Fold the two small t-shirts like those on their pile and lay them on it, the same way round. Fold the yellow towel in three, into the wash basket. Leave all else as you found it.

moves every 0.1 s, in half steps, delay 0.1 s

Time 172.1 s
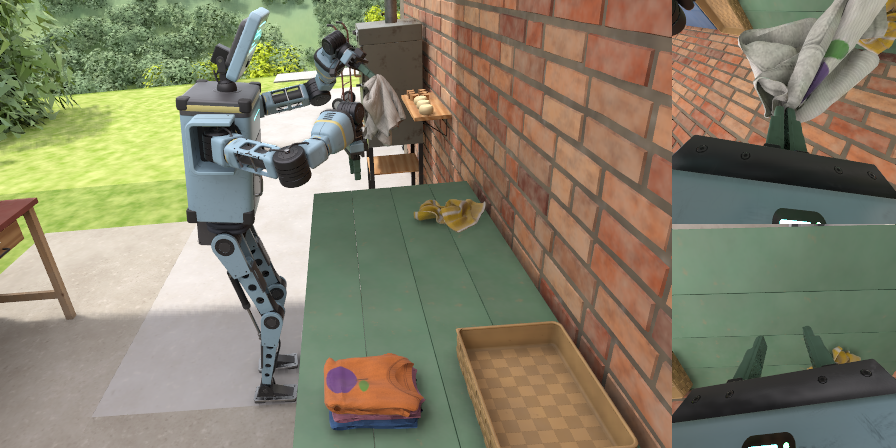C527 R500657641499600504481496598051e455622580 L525590701563555445545532583003e468613782

R516488504518524520500
R516488504518524518500
R518488506518524518500
R518486506518524520500
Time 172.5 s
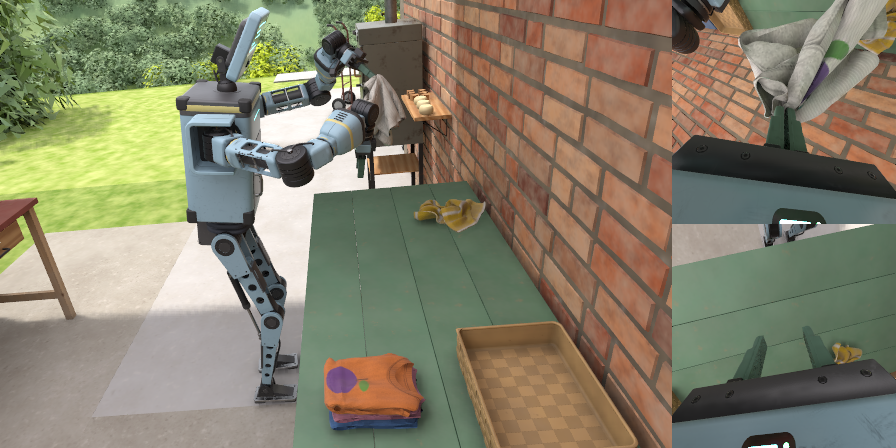C527 R504654642486597519500481598051e457622582 L525590701563555445545532583003e468613782

R518488504516524520500
R518488504516524520500
R518488506518526520503
R518488504518526518500
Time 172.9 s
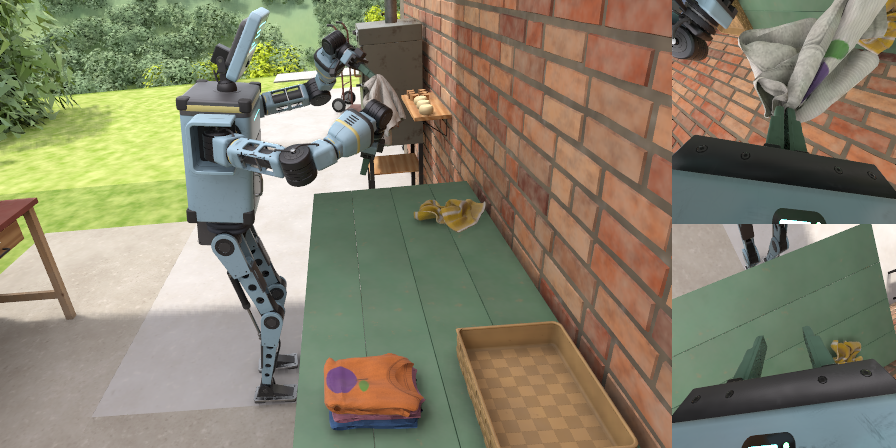C527 R508651643475591534522471593052e459623585 L525590701563555445545532583003e468613782

R518488504518524518500
R516488506518524520500
R516488506518524520500
R518486504518524518500
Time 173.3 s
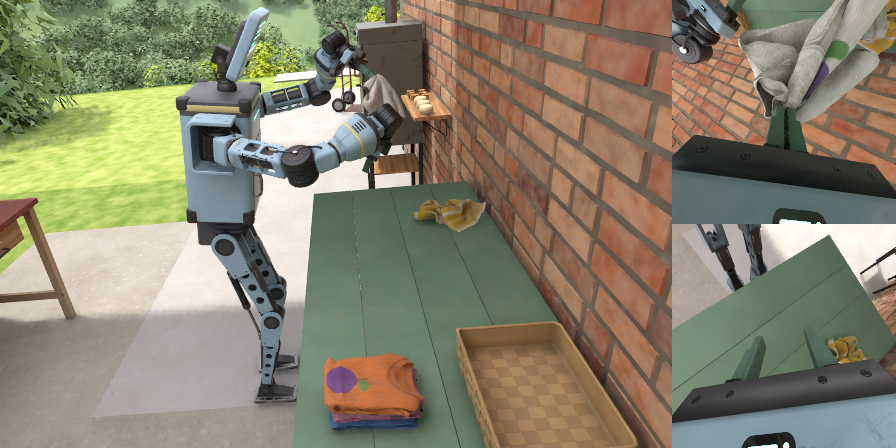C527 R511649645470581550543465583054e460625587 L525590701563555445546532583003e468613782

R518486504518524518500
R518488504518524520500
R518488506518524520503
R518488506518524520500
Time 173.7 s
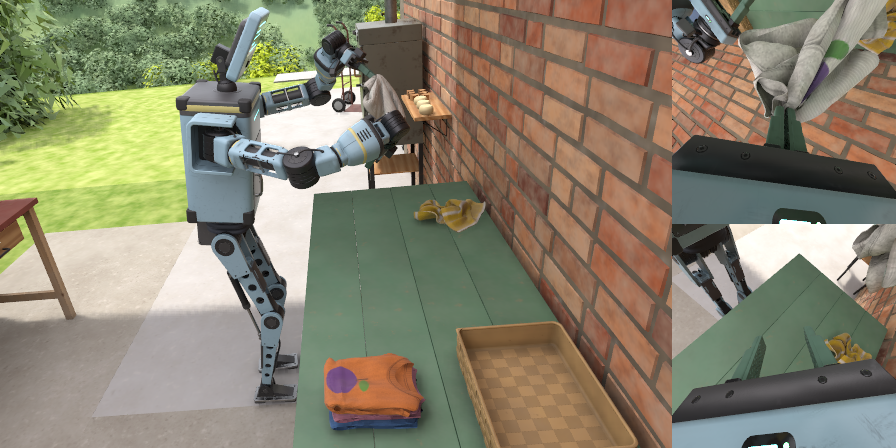C527 R515646646469569566563463568054e461626588 L525590701563555445546532583003e468613782

R516488506516524520500
R516488504516524520500
R518488504518524520500
R518488504518526518500
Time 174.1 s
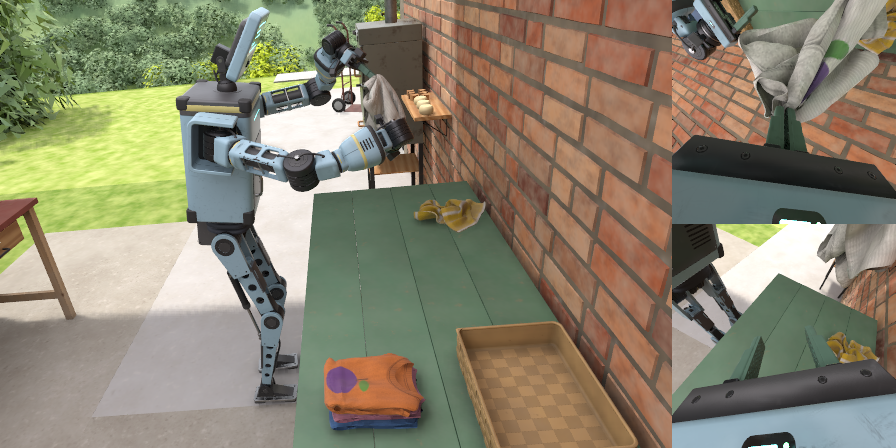C527 R519643647472555579579466551057e461629588 L525590701563555445546532583003e468613782

R518488506518526518500
R516486506518524520500
R516486504518524520500
R518488504518524518500
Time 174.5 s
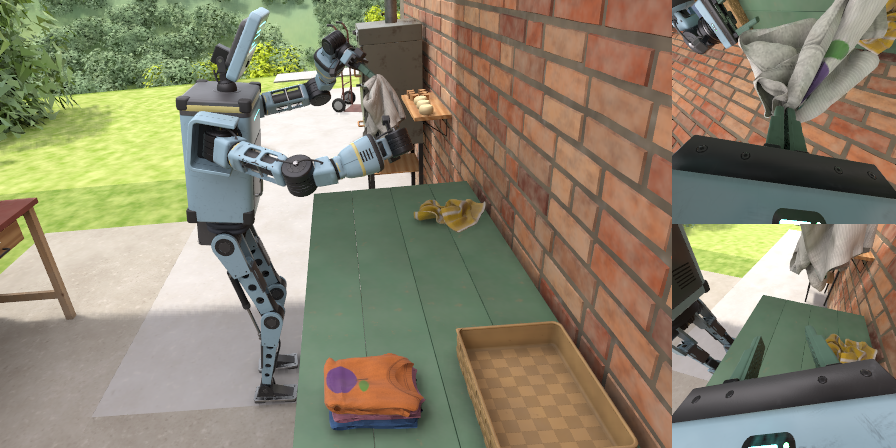C527 R523640648481540589591474531057e459632587 L525590701563555445546532583003e468613782

R518488504518524518503
R518488506518524520500e484512484
R518488506518524520500
R518488504518524520500
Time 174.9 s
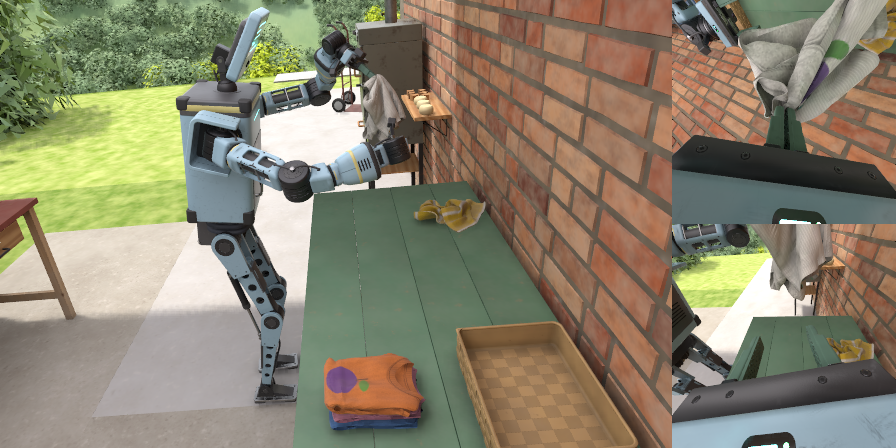C527 R526638649491528595598484514060e456635584 L525590701563555445546532583003e468613782

R516486504518524518500
R514490504514520516500
R510492502510514510500
R506496502506508506500
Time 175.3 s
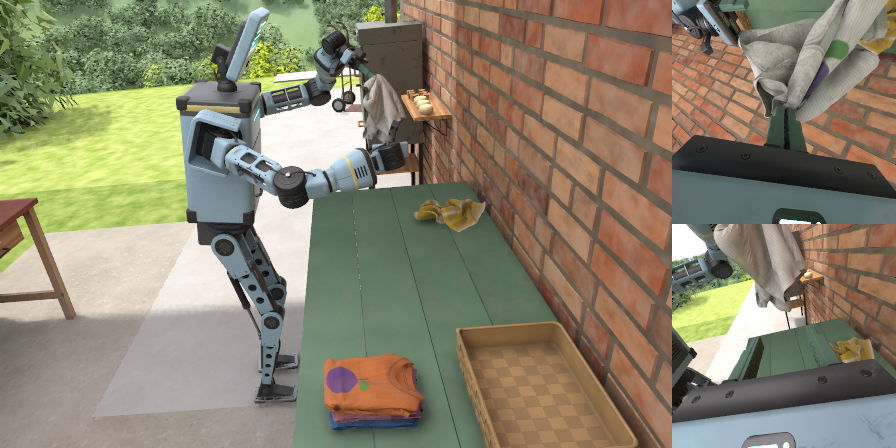C527 R530635650505516599600499495060e453638581 L525590701563555445546532583003e468613782

hold
hold
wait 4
R498504498 L498504502504504500500
R496510496 L494510502508508498500
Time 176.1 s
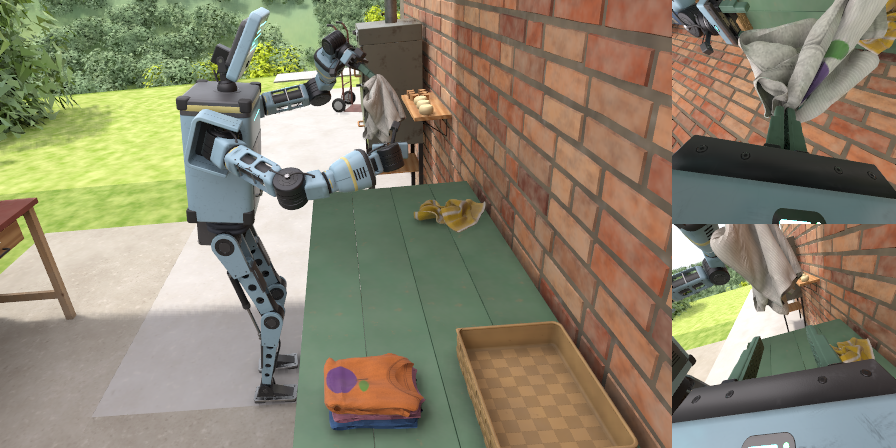C527 R530635650507514599600501493060e452639580 L525590701562555445546531583003e468613782

R494516496 L492516504514512496500
R494520494 L492522504518516496500
R494522492500502498500 L490522504520518496500
R494524494 L490524504520516496500
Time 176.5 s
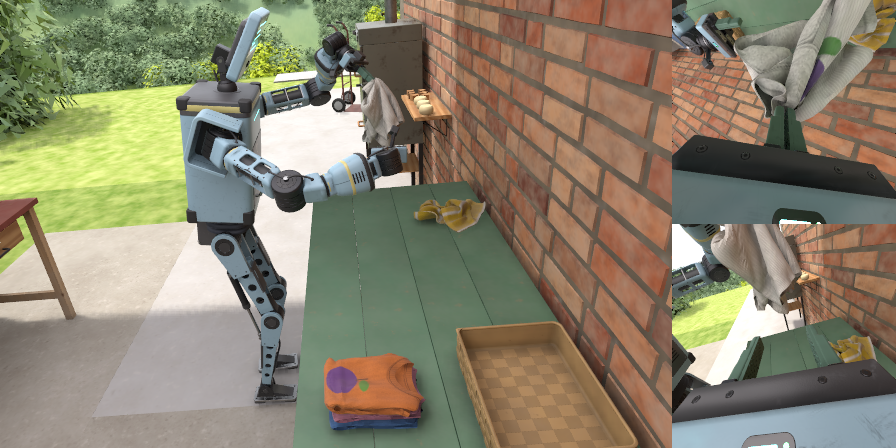C527 R529638649508514599600500492060e451641579 L523594701558560445555521581003e468613783

R492524494 L490522504520516496500
R492522494 L490522506520516498500
R492524494 L490522506520518498500
R494524494 L492524506520518496500
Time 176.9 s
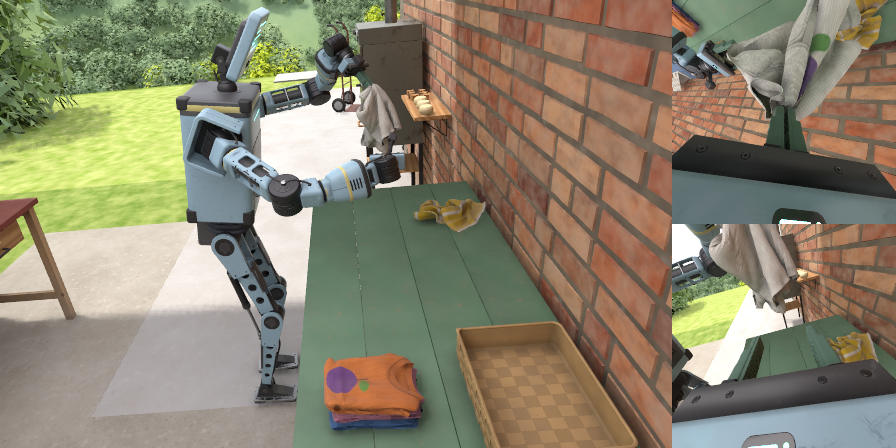C527 R528643648508514599600500492060e448643578 L521599702553567448565508576003e468612784

R494524494500502500500 L492524504520516496500
R492522494 L490522504518516496500
R492522494 L488522504518518496500
R492524496 L490524506520518496500
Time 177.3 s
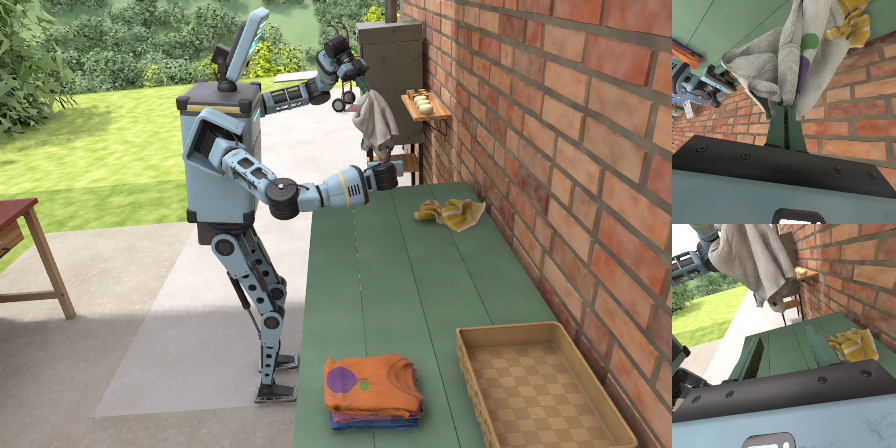C527 R526649646509514599600500491060e446645577 L519604703548573451574496567003e468612785

R494524496 L492524504520516496500
R492524496500502500500 L492522504520516496500
R492524496 L490522504520516496500
R492524498 L488520504520516496500
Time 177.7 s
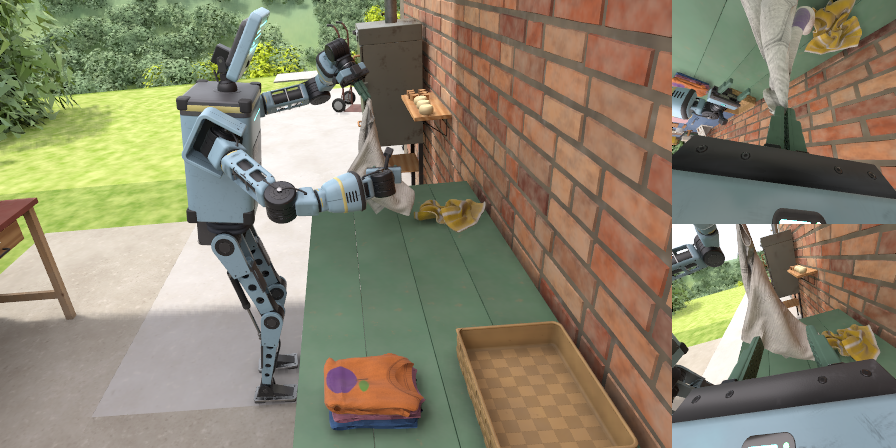C527 R525654646510514599599500490060e444647576 L517609704545578457582484555003e468612785

R492526500 L490522506520516496500
R492526500 L492524504518518498500
R492526500500502500500 L492524504516520498500
R492524500 L490522504516520498500
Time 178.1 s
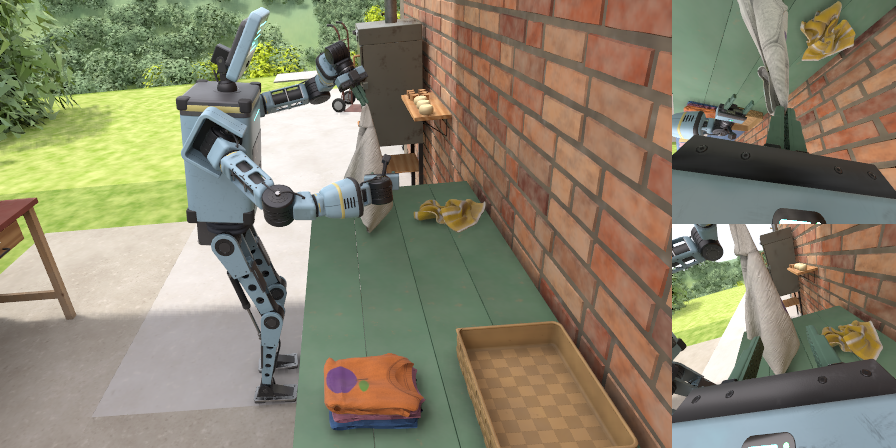C527 R523659645510514599599500490060e442650575 L515614705542583462587476544003e468612785

R492526500 L490522506514522500500
R492526500 L490522506512524500500
R492526500500502500500 L492522506512524500500
R492526500 L492522504512522500500
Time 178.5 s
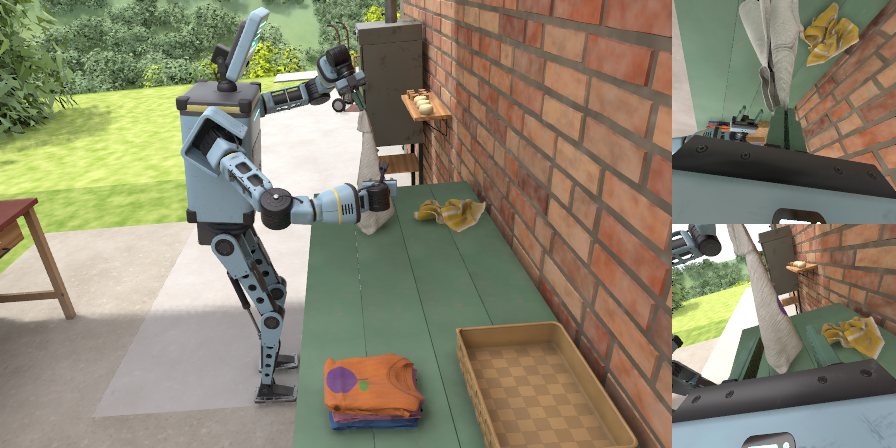C527 R521665645511514598599500489060e440652575 L513619706536587465593471523003e468613785

R490526500 L490522504512522500500
R492526500e492504496 L490522504512524500500
R492526500500502500500e492502496 L492522504512524500500
R492526500 L492522506512522502500
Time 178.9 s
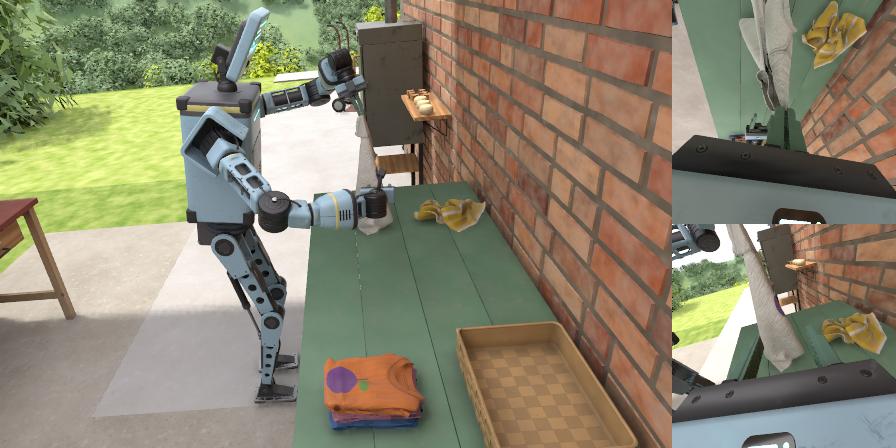C527 R519671645512514598599500487060e438654574 L511624707530590467595470504003e468614785

R490526500 L490520506512522502500
R490530500500502500500 L490524504512524500500
R492528500 L492524504512524500500
R492526500 L492522504512522500500
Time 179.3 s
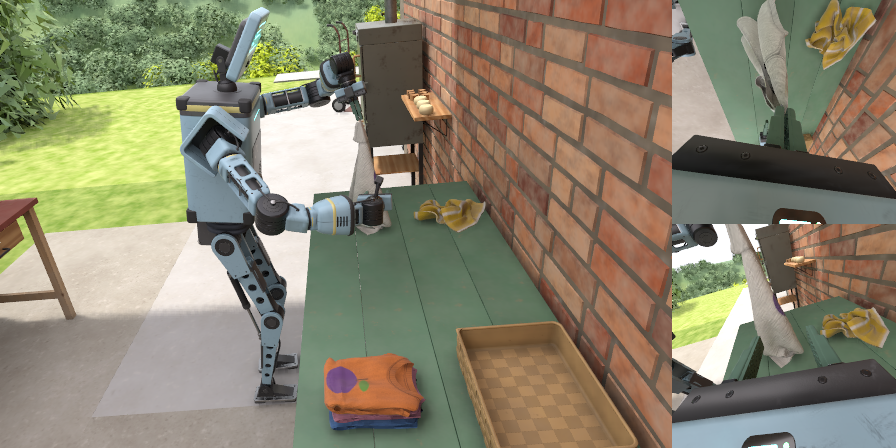C527 R517677645514514598599500486060e436656574 L509629708524593471595471485003e468616785

R490528500 L492522504512522500500
R490528500500502500500 L490520504512524500500
R490528500 L490520506512524500500
R490528500 L492522506512522500500e500496500
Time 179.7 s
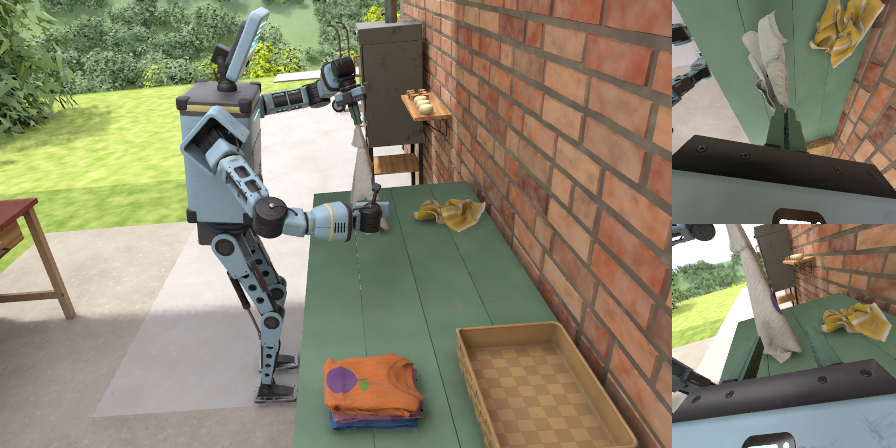C527 R516682645515513598599500485060e434658575 L507633709519595475591473468003e468617785

R490528500 L492524504512522500500e498486504
R490526500500502500500 L492520504512522500500e498480506
R492524502 L494516504510518500500e500486502
R494518500 L494512504506514502500
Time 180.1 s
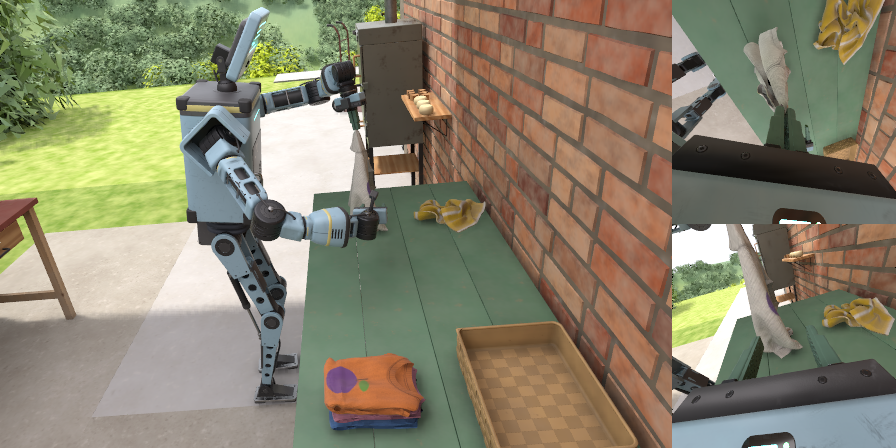C527 R513688645516513598599500484060e432660575 L505638710515597481583477449003e467614786

hold
L500502500502502500500
hold
L500500500
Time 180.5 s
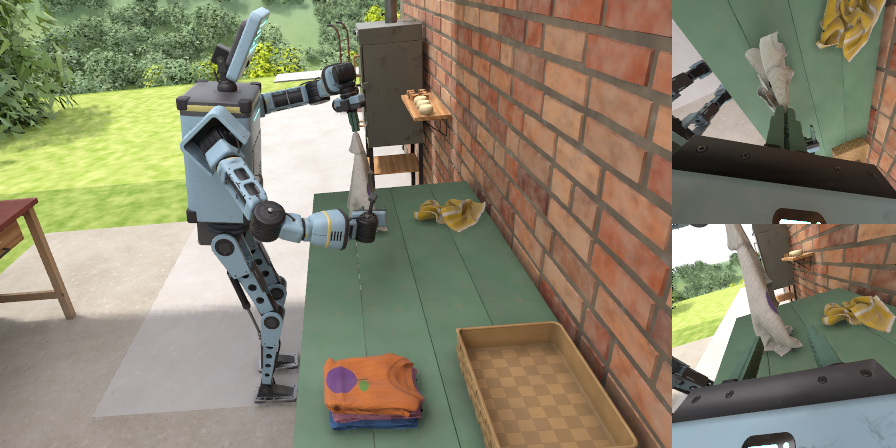C527 R513690645516513598599499484060e432661575 L504640710514598483581479445003e468614785

hold
hold
hold
hold
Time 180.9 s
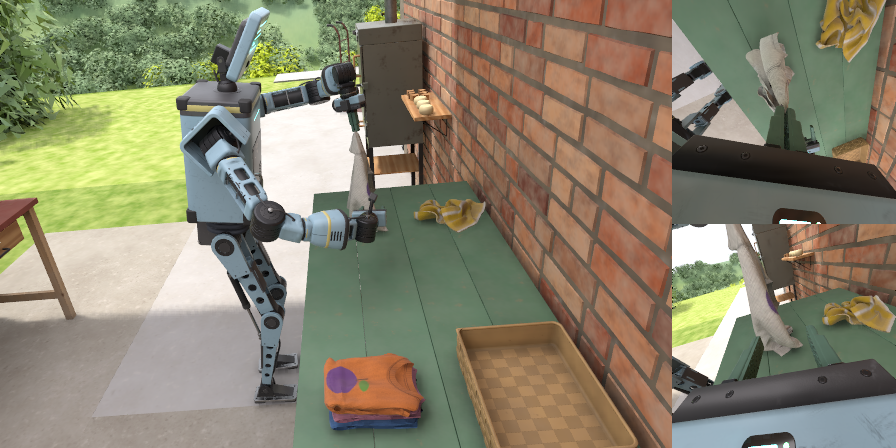C527 R513690645516513598599499484060e432661575 L504640710514598483581479445003e468614785

hold
E500510
E500530
E500551
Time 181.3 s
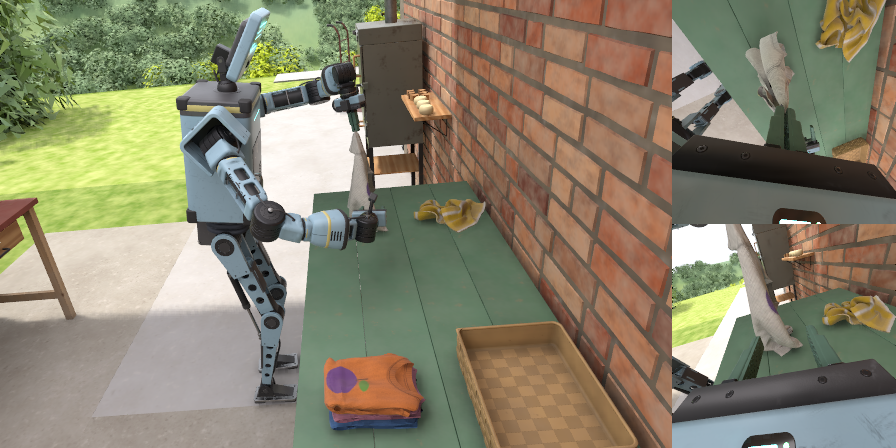C527 R513690645516513598599499484060e432661575 L504640710514598483581479445003e468614785

E500558
E500544
hold
hold
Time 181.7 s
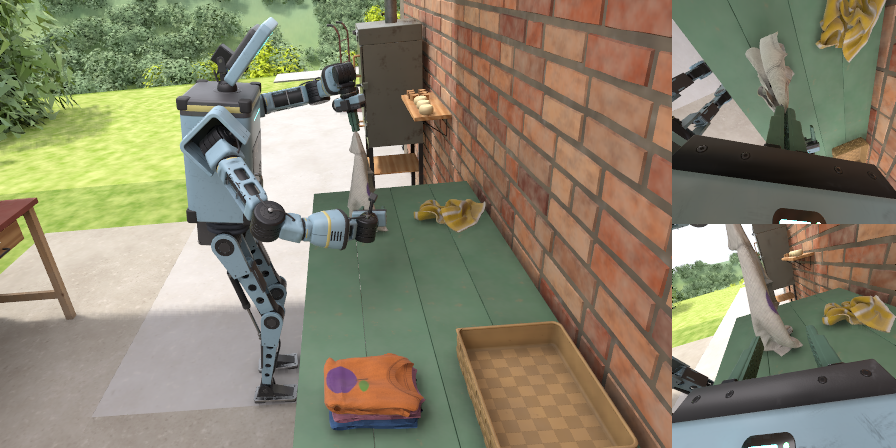C527 R513690645516513598599499484060e432661575 L504640710514598483581479445003e468614785

hold
hold
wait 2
L500492500500504498500
L500482500500510494500
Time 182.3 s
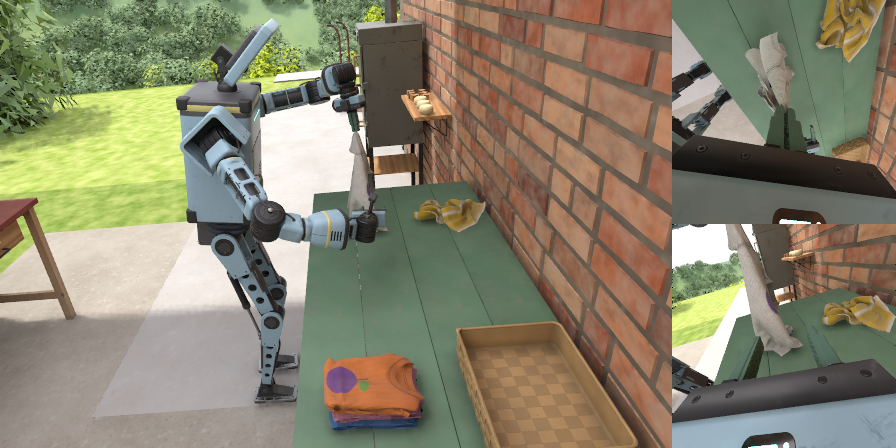C527 R513690645516513598599499484060e432661575 L504640710514598483581479445003e468614785

L500472500500516490500
L500466500500520488500
L498464500500522488500
L498462500500524488500
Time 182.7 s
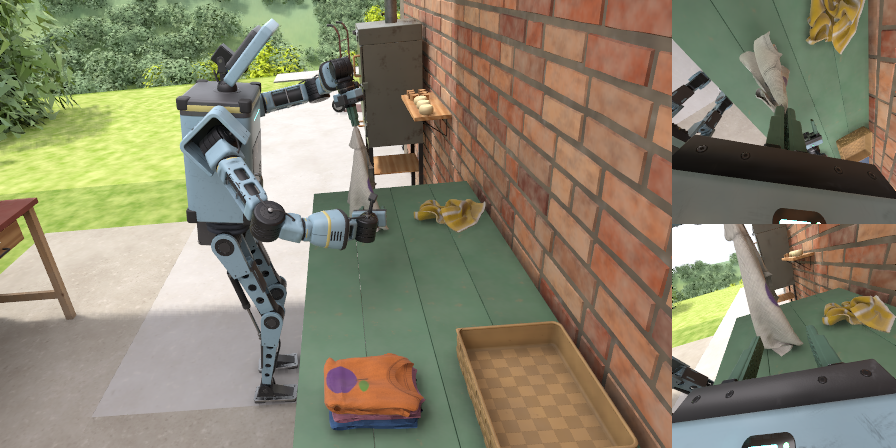C527 R513690645516513598599499484060e432661575 L504633710519596481571473435003e467612786

L500464500500522488500
L500462498500522488500
L500462498500522488500
L500462500500522488500
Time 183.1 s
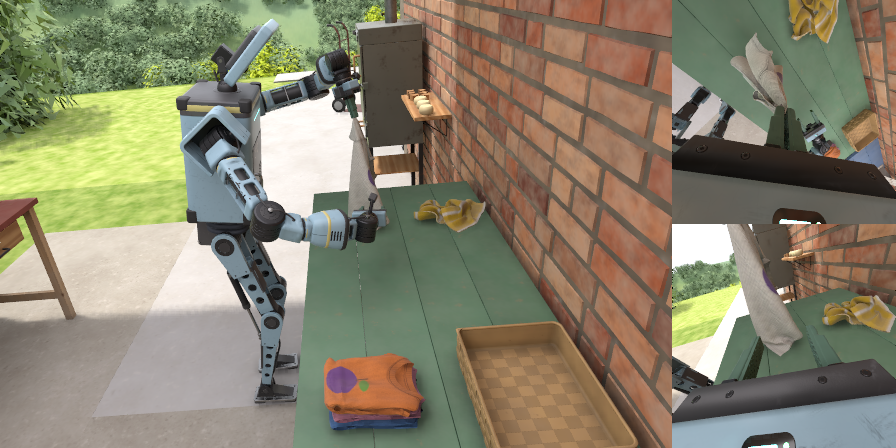C527 R513690645516513598599499484060e432661575 L504625710524594478557468424003e467608787

L500464500498522488500
L500462500498522488500
L500462500500522488500
L500462500500522486500
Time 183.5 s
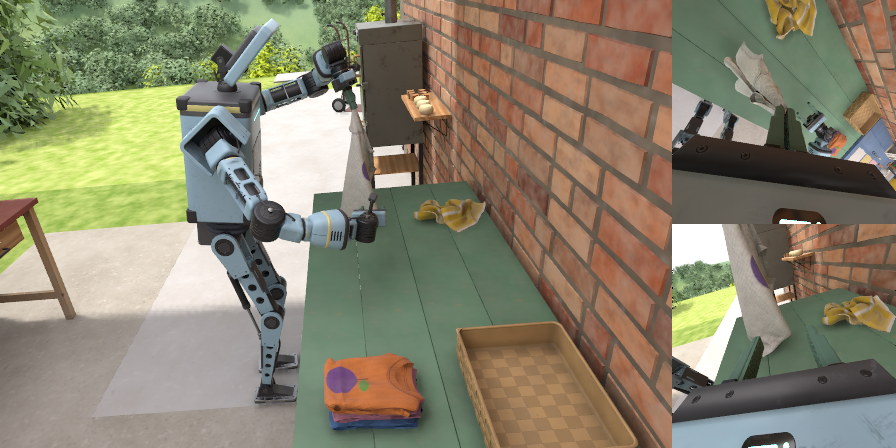C527 R513690645516513598599499484060e432661575 L504617710529592473540463416003e466605788

L500462500500522486500
L500462500500520484500
L502462500498520484500
L502464500498520484500
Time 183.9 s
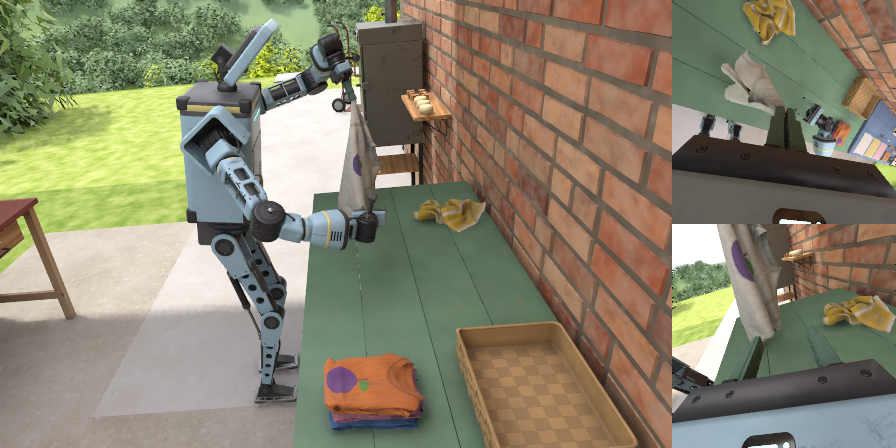C527 R513690645516513598599499484060e432661575 L504609710534588468522459411003e465602789

L504462500498518484500e492486512
L504462500498518482500
L506462500498518482500
L506464500498518482500
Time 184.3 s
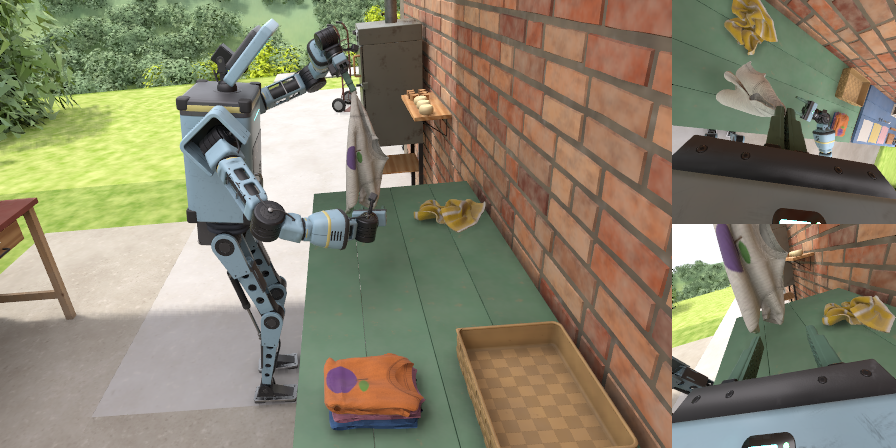C527 R513690645516513598599499484060e432661575 L505601710540583462504457410003e463600791

L508460500498518482500
L508460500498520484500
L508462500498520484500
L508462500498518482500
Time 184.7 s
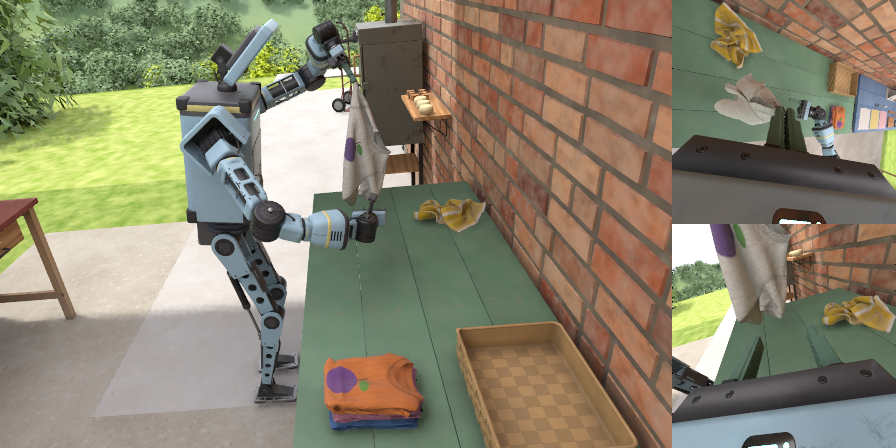C527 R513690645516513598599499484060e432661575 L507592710544577455485456411003e463598792

L508460500498518482500
L508462500498518484500
L506470500498514486500
L506480500498510490500
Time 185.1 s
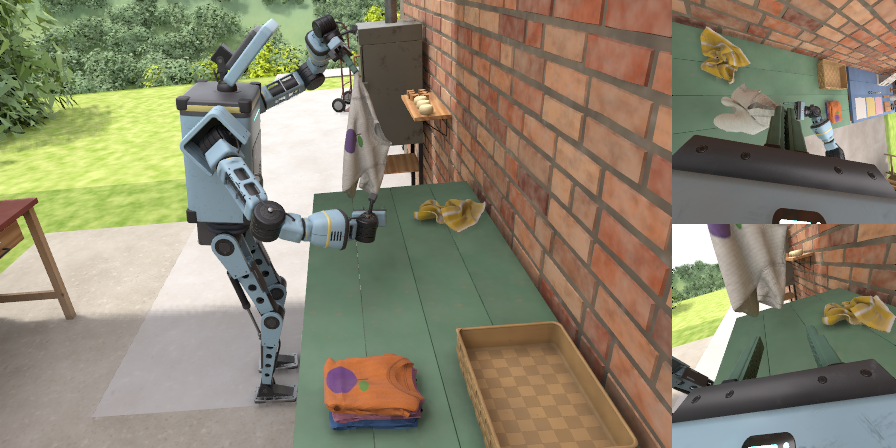C527 R513690645516513598599499484060e432661575 L509584710547571448468458415003e462597792

L504488500500506494500
L500496500500502498500
hold
hold
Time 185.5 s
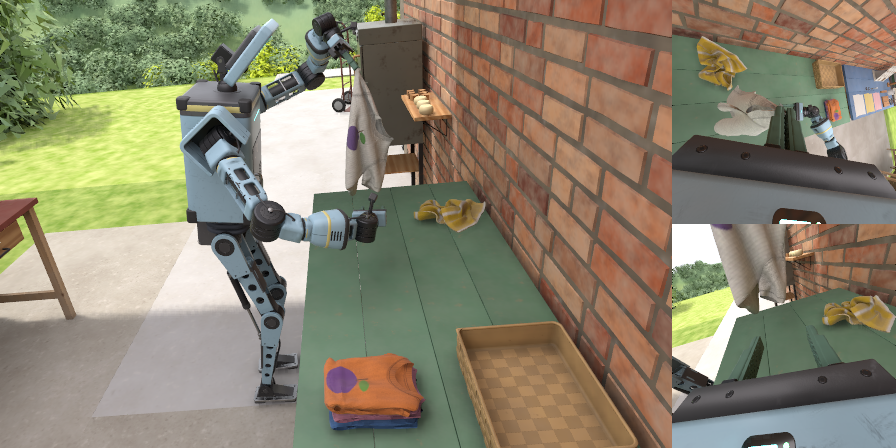C527 R513690645516513598599499484060e432661575 L509582710548569446464459416003e462597792

hold
hold
hold
hold
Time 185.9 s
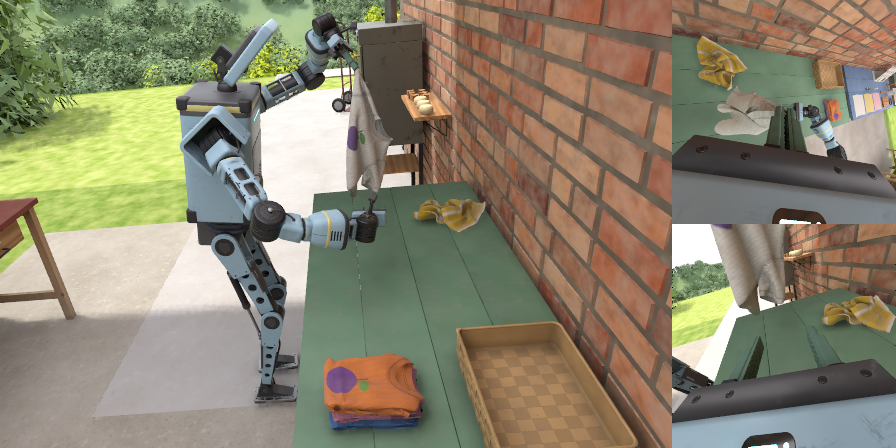C527 R513690645516513598599499484060e432661575 L509582710548569446464459416003e462597792

hold
hold
hold
hold
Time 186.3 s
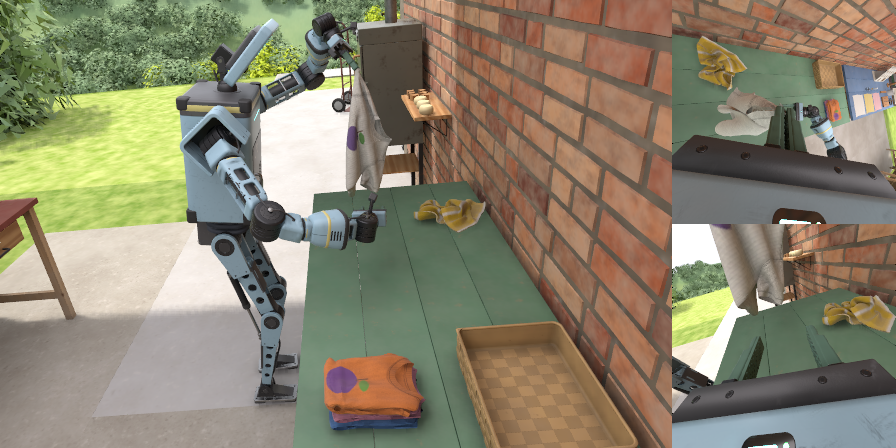C527 R513690645516513598599499484060e432661575 L509582710548569446464459416003e462597792

hold
hold
hold
hold
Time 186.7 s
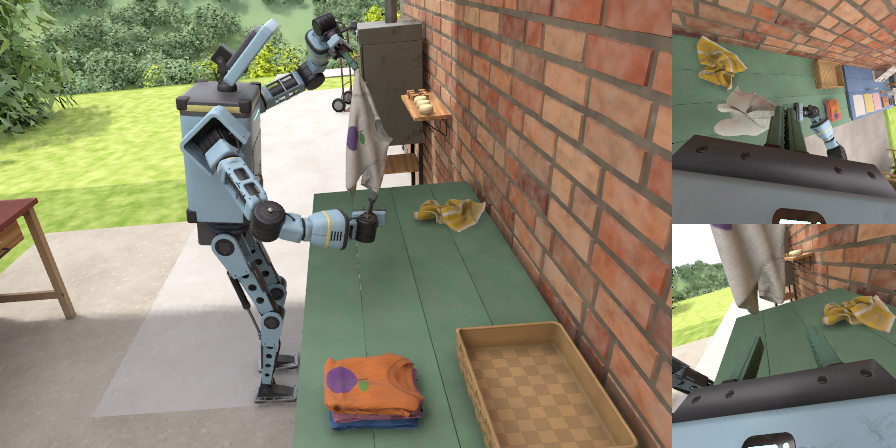C527 R513690645516513598599499484060e432661575 L509582710548569446464459416003e462597792

hold
hold
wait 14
R498502506500498500500 L496498498500504498500
R496502514500494500500 L490498496502508496500
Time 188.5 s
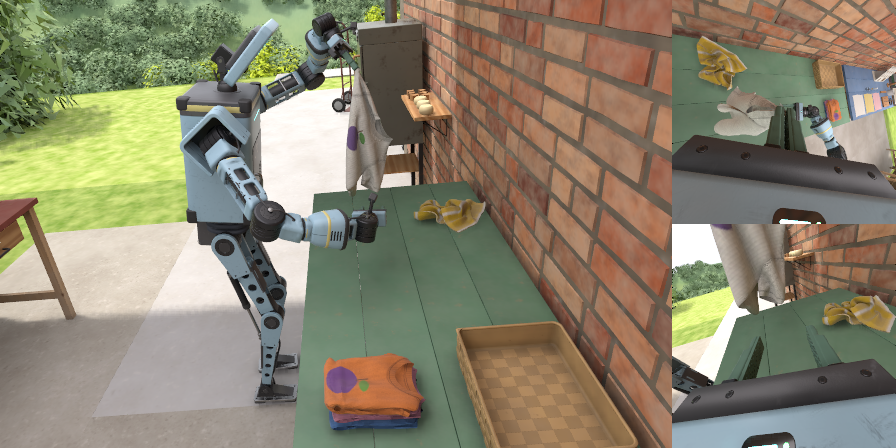C527 R513690645516513598599499484060e432661575 L509582710548569446464459416003e462597792

R494502522500490500500 L482496496504512496500
R491502524500488500500 L476494495506516494500
R491502526500486500500 L474494493506518492500
R491502528500486500500 L474494493504516492500
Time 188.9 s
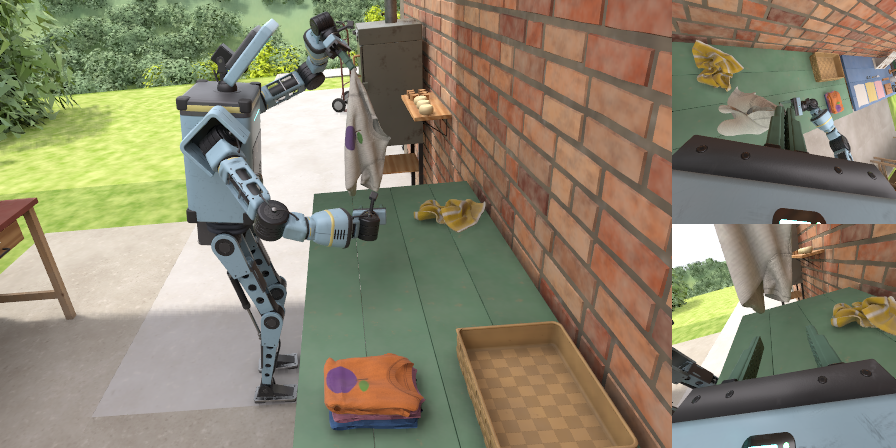C527 R511690650508513599600499492060e434662577 L505581709545569444454464419003e462597793

R491504528502486502500 L474494493504516492500
R491504528502486502500 L474494493504518494500
R491502528500486500500 L474496493506518494500
R491502528500486500500 L474496493506518492500
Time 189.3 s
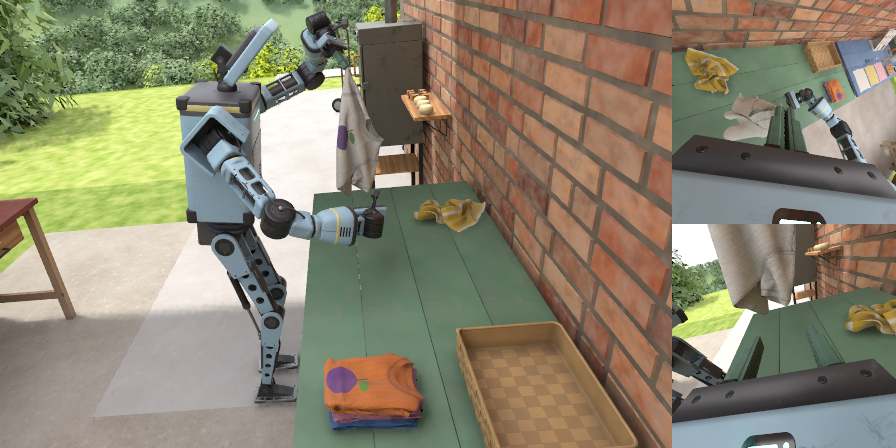C527 R509691656498512599600500502060e438663582 L499580708542569440442469424003e462597793

R491502528502486500500 L474494493504516492500
R491504528502486500500 L474494495504516492500
R489504528500486500500 L474494495506518492500
R491502528500486500500 L474494493506518494500
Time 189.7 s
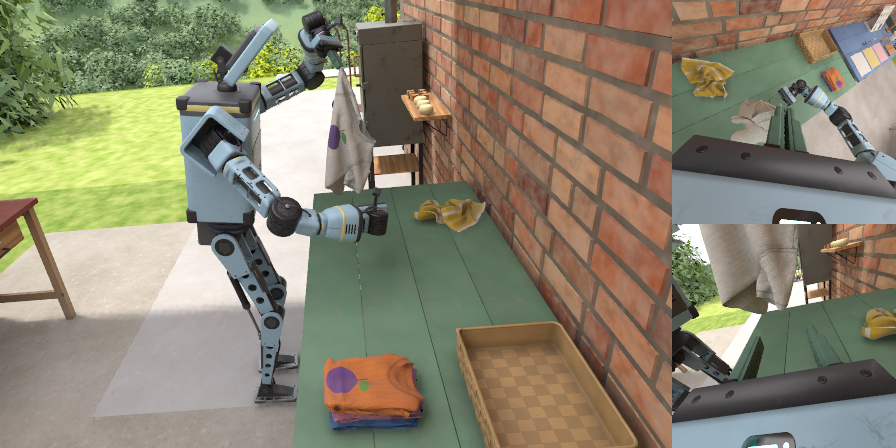C527 R507692662487512598599500513060e443664587 L494579707538569438431476431003e462596793

R491502528500486500500 L474494491504516494500e498492500
R491504526500486500500 L476494493504516492500
R494502522502490500500 L480494498504514494500
R496500516502494500500 L484496498504510496500
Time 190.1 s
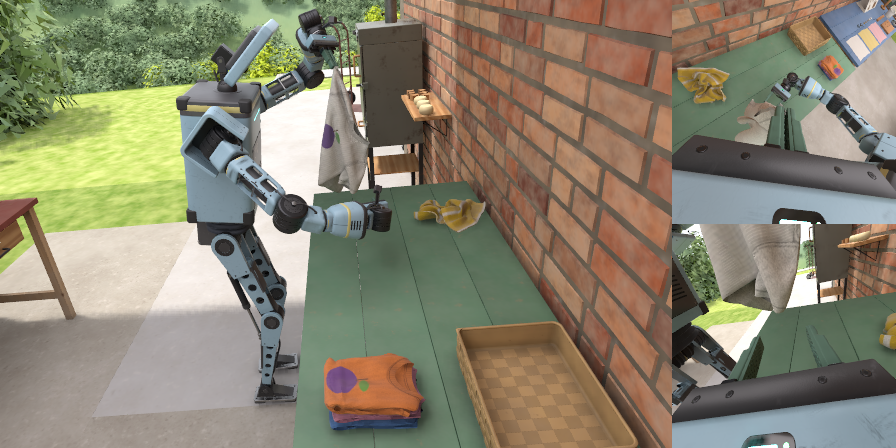C527 R506692668477511597597500523060e447665592 L489578705534569436422483439003e461595793

R496502508500496500500
hold
hold
hold
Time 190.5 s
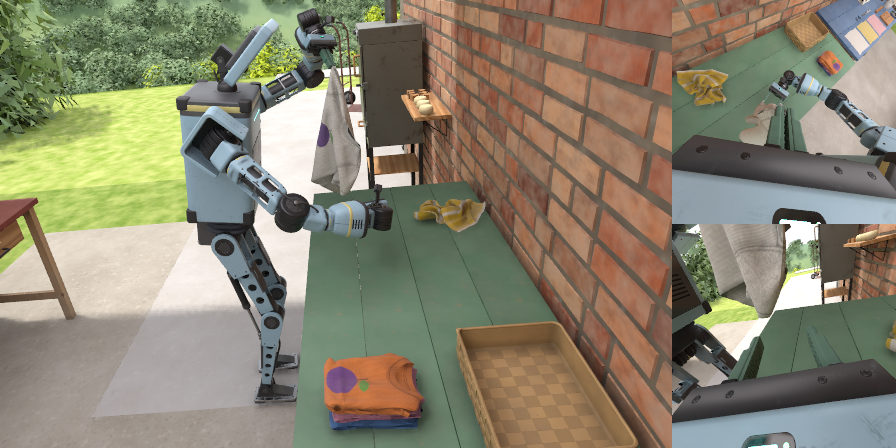C527 R505692669475511596597500525060e448665594 L487577705533570436420484442003e461595792

hold
hold
hold
hold
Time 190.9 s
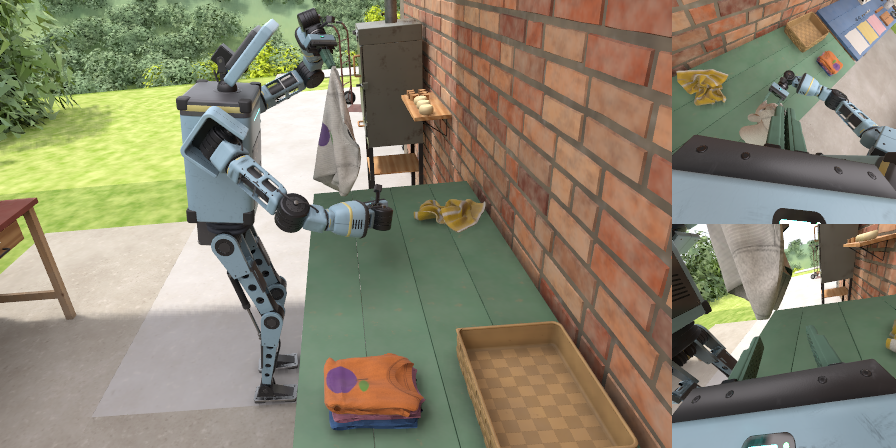C527 R505692669475511596597500525060e448665594 L487577705533570436420484442003e461595792

hold
hold
hold
hold
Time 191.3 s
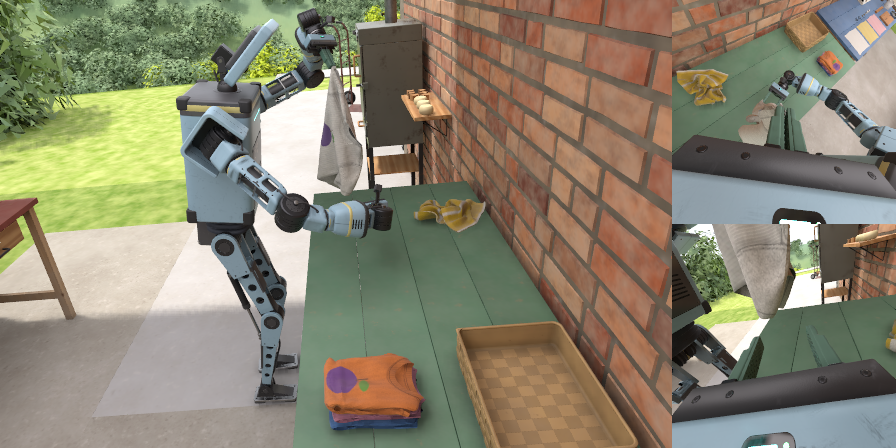C527 R505692669475511596597500525060e448665594 L487577705533570436420484442003e461595792

hold
hold
hold
hold
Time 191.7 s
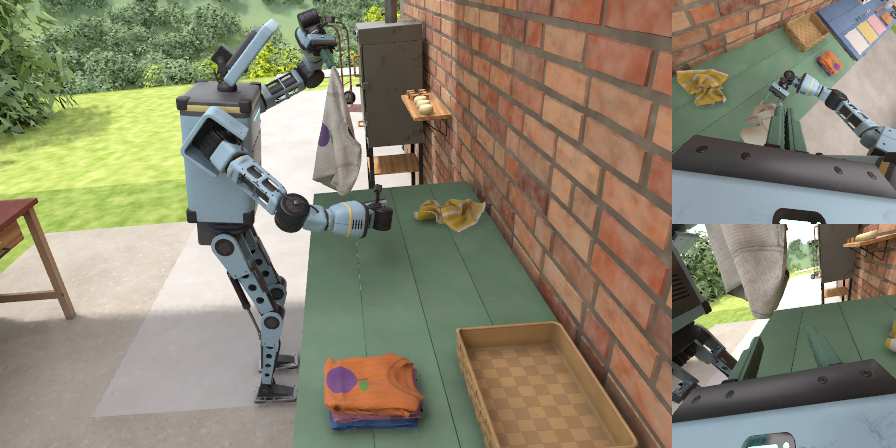C527 R505692669475511596597500525060e448665594 L487577705533570436420484442003e461595792

hold
hold
hold
hold
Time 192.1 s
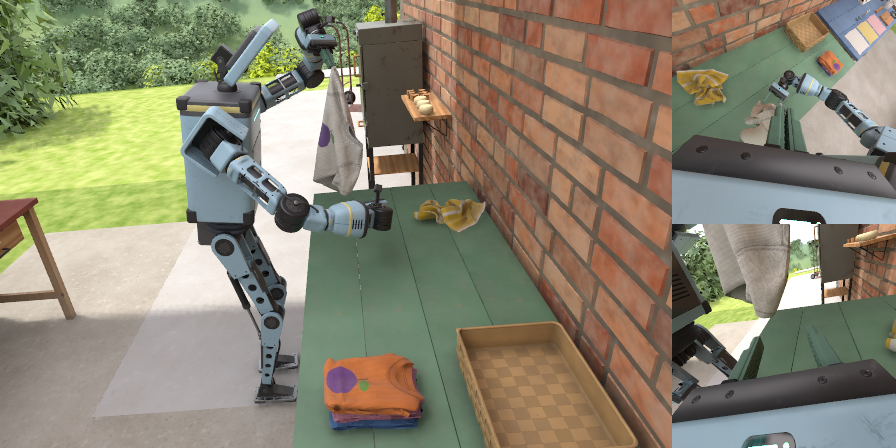C527 R505692669475511596597500525060e448665594 L487577705533570436420484442003e461595792

hold
hold
hold
hold
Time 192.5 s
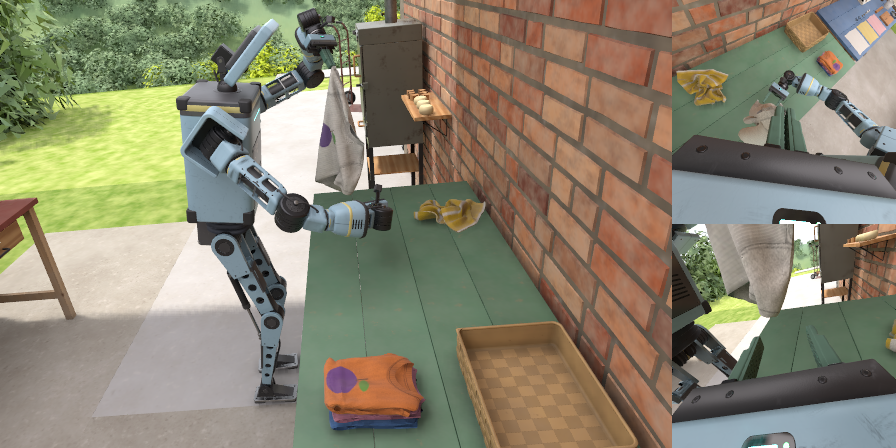C527 R505692669475511596597500525060e448665594 L487577705533570436420484442003e461595792

hold
hold
hold
hold
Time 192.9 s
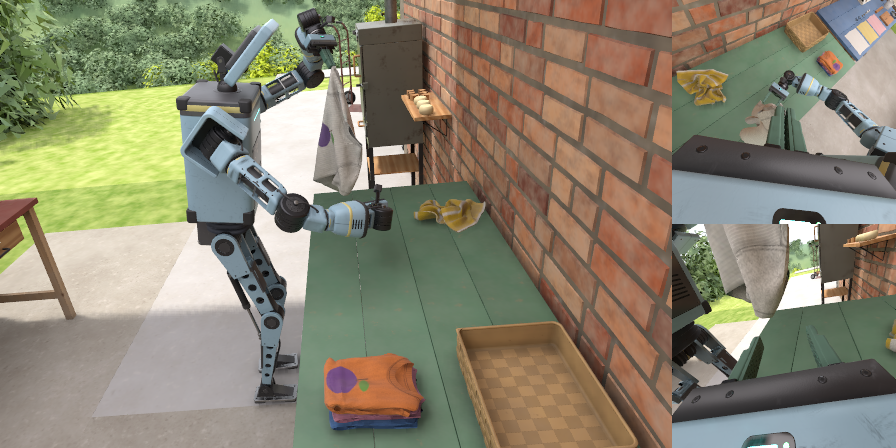C527 R505692669475511596597500525060e448665594 L487577705533570436420484442003e461595792

hold
hold
hold
hold
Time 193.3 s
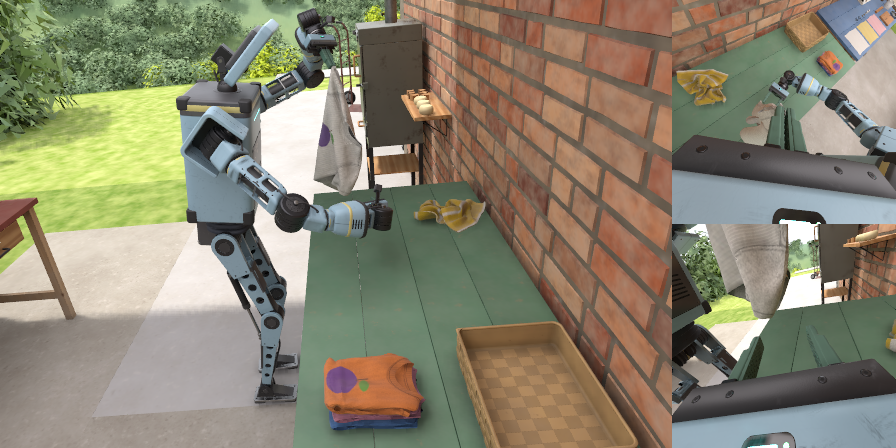C527 R505692669475511596597500525060e448665594 L487577705533570436420484442003e461595792

hold
hold
hold
hold
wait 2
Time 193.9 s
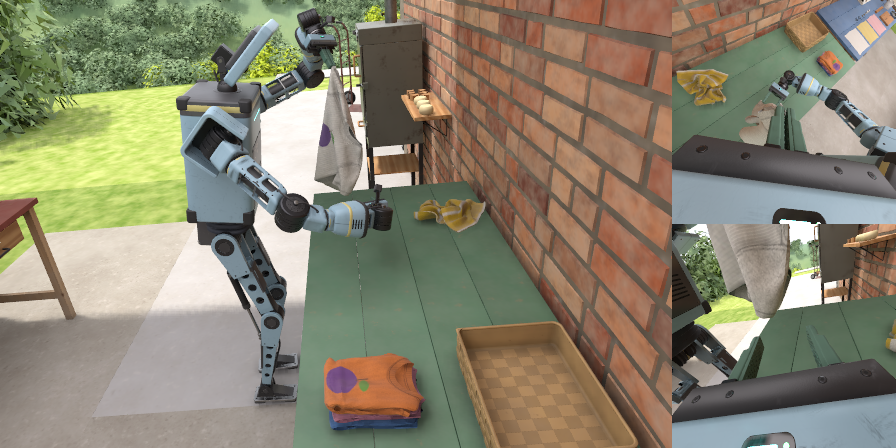C527 R505692669475511596597500525060e448665594 L487577705533570436420484442003e461595792

hold
hold
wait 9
R494500504
R484500510
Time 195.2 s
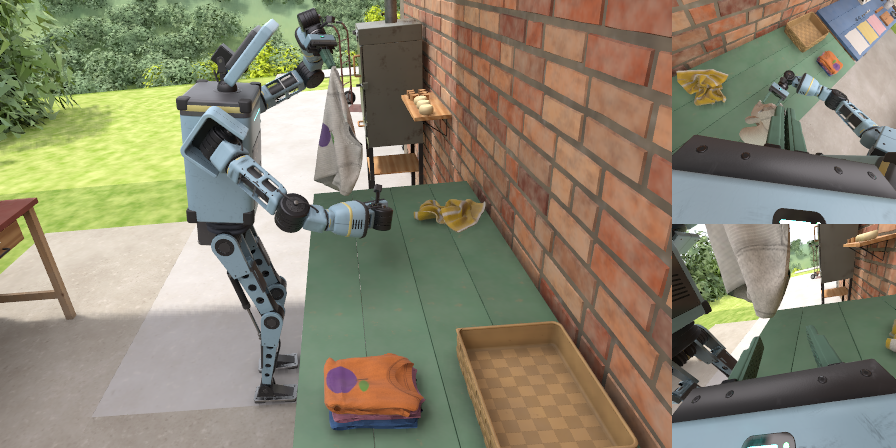C527 R505692669475511596597500525060e448665594 L487577705533570436420484442003e461595792

R476500515
R472498517
R470498521
R471500523
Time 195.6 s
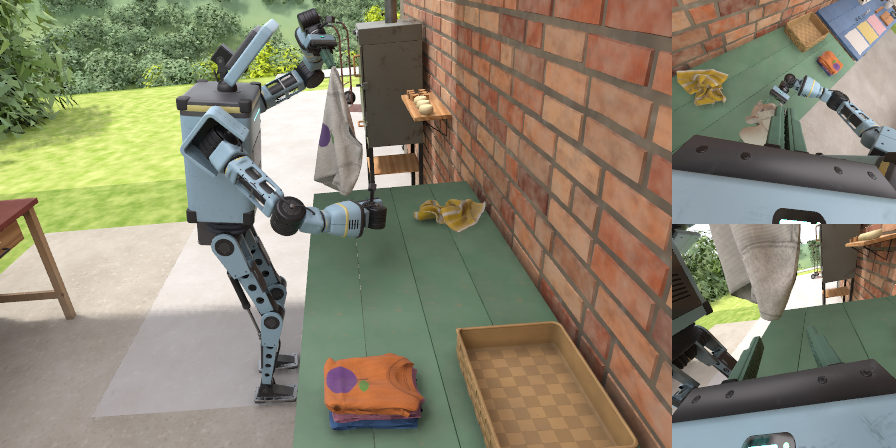C527 R500692673475511596597500525060e445666591 L487577705533570436420484442003e461595792

R475500523
R475500525
R477500528e494502496
R481500528e498500500
